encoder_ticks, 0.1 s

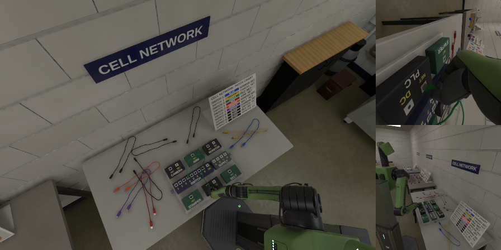R joints -38 10 109 -16 -58, 308 -244 926, 53 -55 -64, 65 75 -11, 0, tips 22 38 124, 16 60 125, 7 45 63, -10 43 56. Torso joints 933. Base. Camera 452 -96 2116, 4 -42 -91, -99 -14 2
1615,2167,3289,1865,1385,0,22,38,124,16,60,125,7,45,63,-10,43,56,933,0,0,2048

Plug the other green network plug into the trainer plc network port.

1617,2168,3272,1878,1388,0,23,69,108,22,29,109,7,46,63,-10,43,55,933,0,0,2048
